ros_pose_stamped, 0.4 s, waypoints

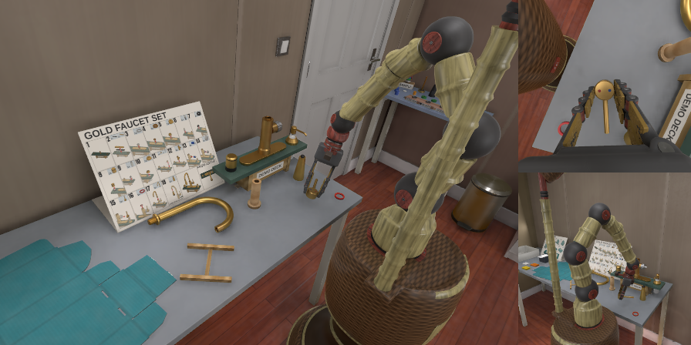R 373 -2 77, 0 30 -96, 87 47 14, 39. Base. Camera -162 857 818, 57 -59 -57, -67 -74 9
pose: {position: {x: 0.3734, y: -0.0016, z: 0.0768}, orientation: {x: -0.498, y: -0.854, z: -0.129, w: 0.077}}
gripper: {position: 0.0391}
base: {forward: 0.0000, left: 0.0000, turn_left: 0.000}

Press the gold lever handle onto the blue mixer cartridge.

pose: {position: {x: 0.4078, y: -0.0160, z: 0.1051}, orientation: {x: -0.305, y: -0.922, z: -0.237, w: 0.036}}
gripper: {position: 0.0289}
base: {forward: -0.0001, left: 0.0000, turn_left: 0.000}
